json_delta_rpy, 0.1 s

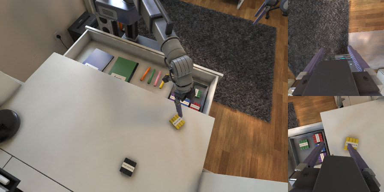R 552 -652 159, 38 -12 -92, -32 -95 -1, 80. L 793 169 145, 0 0 -100, 0 -100 0, 80. Camera 463 -950 764, -16 40 -90, 91 42 2

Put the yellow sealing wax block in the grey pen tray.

{"right": {"position": {"x": -3.7, "y": -14.4, "z": 0.6}, "rotation": {"roll": -0.4, "pitch": 0.1, "yaw": -1.4}}}
